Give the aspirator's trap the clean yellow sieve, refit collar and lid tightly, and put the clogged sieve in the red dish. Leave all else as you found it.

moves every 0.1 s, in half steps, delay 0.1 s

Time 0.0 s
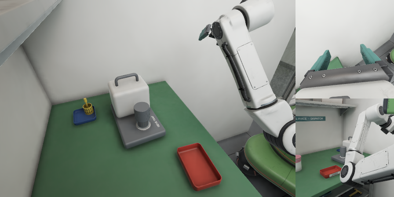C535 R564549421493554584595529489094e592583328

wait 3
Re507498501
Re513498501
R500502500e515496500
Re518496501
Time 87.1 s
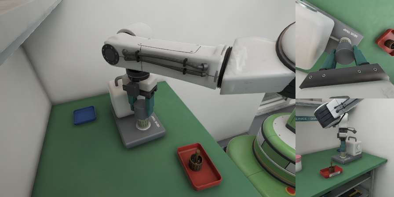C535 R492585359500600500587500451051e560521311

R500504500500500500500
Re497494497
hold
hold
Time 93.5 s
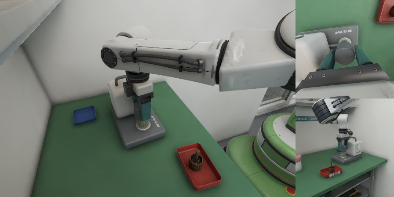C535 R492586359500600500552500414061e557517309

R501500502500388500500e515532515
R500498500500388500500
R500498500500388500500
R501500502500388500500e515534520
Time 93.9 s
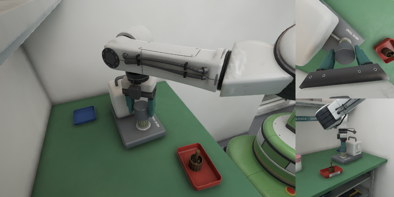C535 R492586359500600500598500478061e561523312

R501500502500388500500
R500498500500392500479e511530521
R500498500500416500500
R500498500498444501500
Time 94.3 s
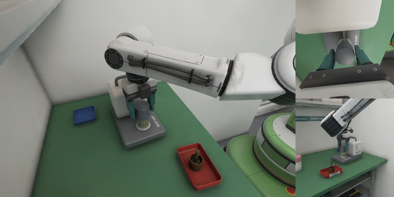C535 R492586359500600501584500555061e564531317

R500500500498472501500
R500500500500490500500
hold
hold
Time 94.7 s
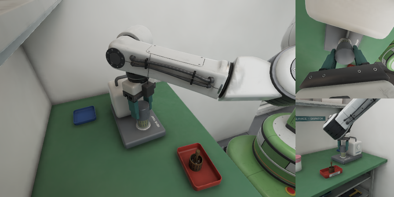C535 R492586359500600500566500575052e565533319

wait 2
R500500500500528500500
R500502500500558500500e491480484
R500502500500586500500
R500502500500602500500e485466476
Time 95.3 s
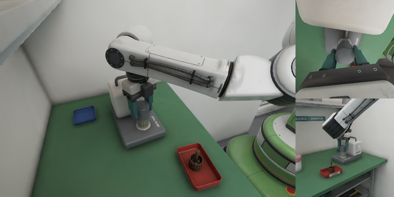C535 R492586359500600500584500554052e563530316

R500502500500610500500
R500502500500614500500e484464479
R500504500500614500500
R500504500500614500500e483464481
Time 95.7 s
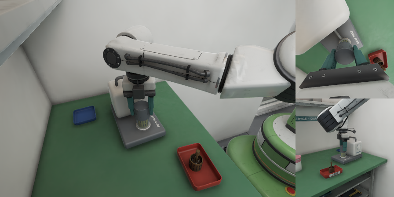C535 R492586359500600500599500488052e561524313

R500504500500614500500
R500504500500614500500
R498504501500614500500e484466489
R498504501500614500500
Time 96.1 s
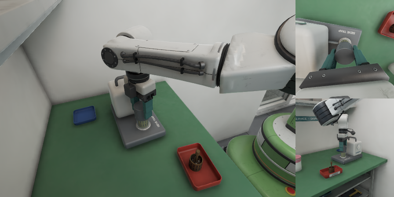C535 R492586359500600500551500414052e557516309

R498504501500614500500
R498504501500612500500e486470493
R498504501500612500500
R498504501500614500500
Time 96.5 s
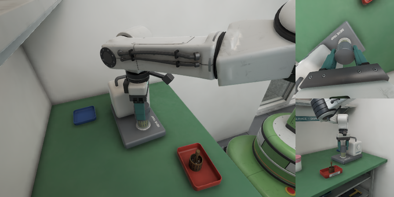C535 R492586359500600500472500404052e554509307

R498504501500614500500e487474495
R498504501500614500500
R498504501500614500500
R498504501500614500500e488474499
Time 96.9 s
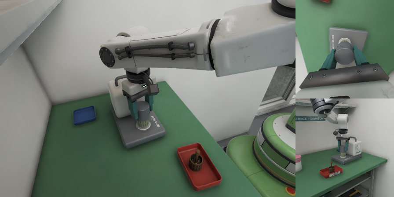C535 R492586359500600500411500455052e552504306

R498504501500614500500
R498504501500614500500
R500504500500614500500e489480500
R500504500500614500500
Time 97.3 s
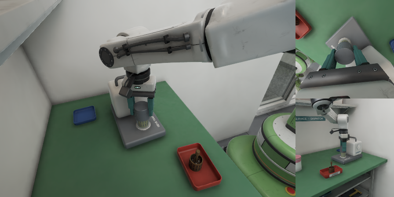C535 R492586359500600500406500534052e549499306

R500504500500614500500
R500504500500614500500e490484502
R500504500500614500500
R500506500500614500500
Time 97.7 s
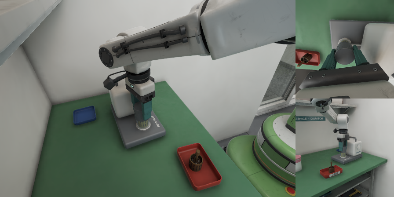C535 R492586359500600500452500588052e548497306

R500506500500614500500e491486504
R500506500500606500500
R500504500500568500500
R500504500500528500500
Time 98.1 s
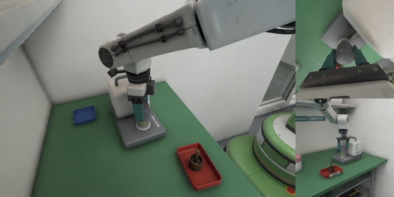C535 R492587359500600500529500596052e546493307

hold
hold
R500500500500500500500
hold
hold
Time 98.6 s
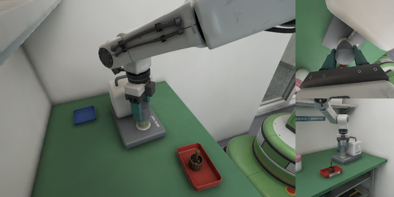C535 R492587359500600500541500591052e546493307

hold
R500502500500494500510
R500504500500488500509
R500504500500480500500
R500504500500466500500
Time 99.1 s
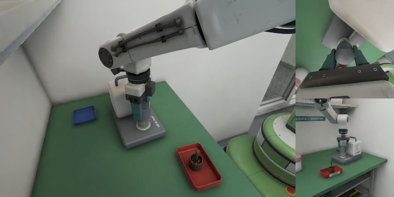C535 R492587359500600500536500593052e546493307

R500502500500436500500
R500500500500410500500e503510501
R501500502500396500500
R500498500500392500500
